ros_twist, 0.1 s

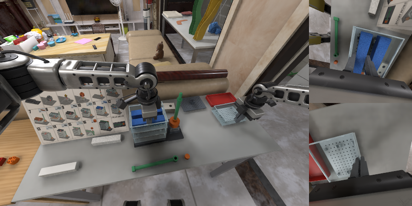R 456 -455 802, 0 0 -100, -98 -19 0, 2. L 386 15 922, 0 0 -100, 99 16 0, 28. Base. Camera 119 -2 1314, 68 -2 -74, -3 -100 0

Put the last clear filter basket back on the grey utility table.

right_twist: {linear: {x: -0.001, y: 0.000, z: 0.019}, angular: {x: 0.00, y: 0.00, z: 0.00}}
right_gripper: {position: 0.000}
left_twist: {linear: {x: 0.000, y: 0.000, z: 0.000}, angular: {x: 0.00, y: 0.00, z: 0.00}}
left_gripper: {position: 0.000}
cmd_vel: {linear: {x: 0.000, y: 0.000}, angular: {z: 0.00}}
